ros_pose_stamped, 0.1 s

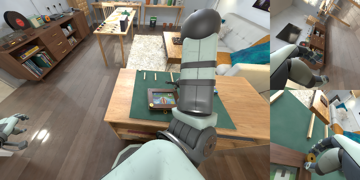R 302 -539 61, 0 0 -100, 46 -89 0, 19, tips 11 22 105, 19 53 105, 5 55 105, -8 37 46. L 524 329 156, 41 10 -91, -89 27 -37, 39, tips 12 -13 105, 20 -65 105, 5 -65 105, -8 -34 55. Base. Head -34 52. Camera 114 -41 602, 51 -34 -79, -56 -83 0
right_pose: {position: {x: 0.3024, y: -0.5393, z: 0.0613}, orientation: {x: 0.972, y: 0.235, z: -0.001, w: 0.002}}
right_gripper: {position: 0.0192}
right_thumb: {thumb_x: 0.0110, thumb_y: 0.0221, thumb_z: 0.1047}
right_index: {index_x: 0.0190, index_y: 0.0530, index_z: 0.1049}
right_middle: {middle_x: 0.0051, middle_y: 0.0546, middle_z: 0.1049}
right_ring: {ring_x: -0.0083, ring_y: 0.0365, ring_z: 0.0464}
left_pose: {position: {x: 0.5238, y: 0.3289, z: 0.1557}, orientation: {x: -0.599, y: 0.771, z: -0.087, w: 0.198}}
left_gripper: {position: 0.0393}
left_thumb: {thumb_x: 0.0120, thumb_y: -0.0129, thumb_z: 0.1046}
left_index: {index_x: 0.0203, index_y: -0.0648, index_z: 0.1051}
left_middle: {middle_x: 0.0051, middle_y: -0.0649, middle_z: 0.1055}
left_ring: {ring_x: -0.0082, ring_y: -0.0342, ring_z: 0.0555}
base: {forward: 0.0000, left: 0.0000, turn_left: 0.000}
head: {pan: -0.588, tilt: 0.911}

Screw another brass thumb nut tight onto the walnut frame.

right_pose: {position: {x: 0.3043, y: -0.5407, z: 0.0602}, orientation: {x: 0.999, y: 0.038, z: -0.002, w: 0.001}}
right_gripper: {position: 0.0037}
right_thumb: {thumb_x: 0.0137, thumb_y: 0.0369, thumb_z: 0.1006}
right_index: {index_x: 0.0182, index_y: 0.0481, index_z: 0.1036}
right_middle: {middle_x: 0.0049, middle_y: 0.0481, middle_z: 0.1022}
right_ring: {ring_x: -0.0083, ring_y: 0.0361, ring_z: 0.0469}
left_pose: {position: {x: 0.5242, y: 0.3288, z: 0.1555}, orientation: {x: -0.599, y: 0.771, z: -0.088, w: 0.198}}
left_gripper: {position: 0.0399}
left_thumb: {thumb_x: 0.0121, thumb_y: -0.0131, thumb_z: 0.1046}
left_index: {index_x: 0.0203, index_y: -0.0644, index_z: 0.1051}
left_middle: {middle_x: 0.0050, middle_y: -0.0651, middle_z: 0.1050}
left_ring: {ring_x: -0.0082, ring_y: -0.0342, ring_z: 0.0556}
base: {forward: 0.0002, left: 0.0001, turn_left: 0.000}
